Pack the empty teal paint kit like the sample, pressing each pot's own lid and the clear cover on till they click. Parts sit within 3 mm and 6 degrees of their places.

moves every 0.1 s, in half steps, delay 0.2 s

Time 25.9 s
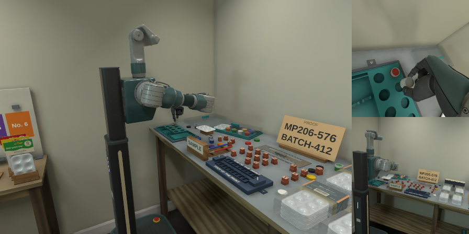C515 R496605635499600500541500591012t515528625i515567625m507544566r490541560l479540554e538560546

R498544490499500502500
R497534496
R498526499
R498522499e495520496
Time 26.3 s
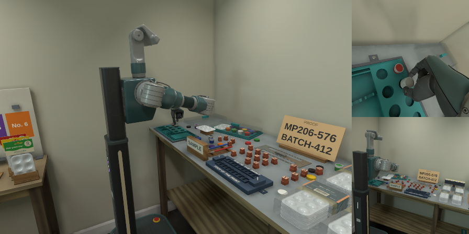C515 R496612633498600500541501591012t514528625i515567625m507544566r490541559l479541553e538565544

Re495516496
Rt501506499
hold
hold
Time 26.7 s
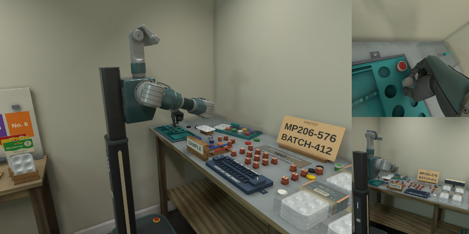C515 R496615633498600500541501591012t514528625i515567625m507544566r490541559l479541553e537568543

R498500499
hold
hold
R499500497
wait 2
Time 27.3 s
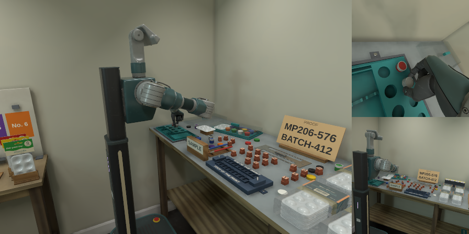C515 R496615633498600500541501591012t514528625i515567625m507544566r490541559l479541553e537568543

hold
Rt501503499i500497499
Rt500499500i500499500
Ri500501500
Rt500498500i500502500
